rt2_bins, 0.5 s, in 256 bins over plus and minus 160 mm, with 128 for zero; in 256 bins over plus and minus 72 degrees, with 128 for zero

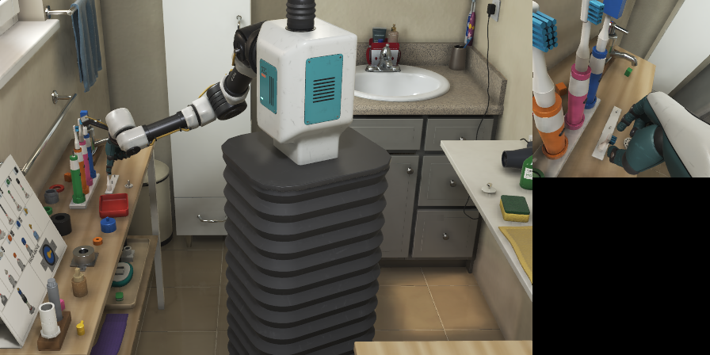R 306 -634 93, 24 -11 -97, -42 -91 0, 14, tips 15 27 124, 15 67 126, 7 44 74, -10 40 66, -22 39 59. Base. Camera 745 1368 1040, -39 -81 -44, -90 44 0

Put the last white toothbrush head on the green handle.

0 131 127 117 128 129 128 219 128 128 128 128 128 128 128 128 128 128 128 128 128 128 128 128 128 128
